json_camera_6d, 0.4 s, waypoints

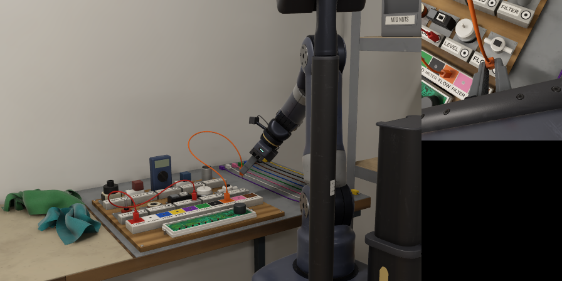R 110 92 1593, -58 72 39, 33 -24 91, 13. Base. Camera 547, -3 -98 -22
{"arm": {"position": [0.110, 0.092, 1.593], "rotation": [-0.748, -0.657, 0.099, 0.328, -0.236, 0.915], "gripper": 0.013}, "base": [0.000, 0.000, 0.000]}

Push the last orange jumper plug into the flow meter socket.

{"arm": {"position": [0.111, 0.118, 1.599], "rotation": [-0.738, -0.666, 0.111, 0.339, -0.223, 0.914], "gripper": 0.000}, "base": [0.000, 0.000, 0.000]}
